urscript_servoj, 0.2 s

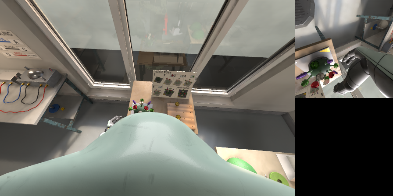R joints -76 -18 129 -42 -94 -53, 322 195 200, 77 -51 -38, 14 72 -68, 90, tips 19 1 149, 31 110 150, 8 111 150, -13 48 79. Torso joints 764. Base. Camera 96 4 943, 49 3 -87, 6 -100 0
servoj([-1.3185, -0.3197, 2.2568, -0.7388, -1.6390, -0.9171])
rq_move(55)
set_thumb([0.019, 0.001, 0.149])
set_index([0.031, 0.110, 0.150])
set_middle([0.008, 0.111, 0.150])
set_ring([-0.013, 0.048, 0.079])
set_torso([0.764])
set_base([0.000, 0.000, 0.0000])

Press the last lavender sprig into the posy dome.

halt
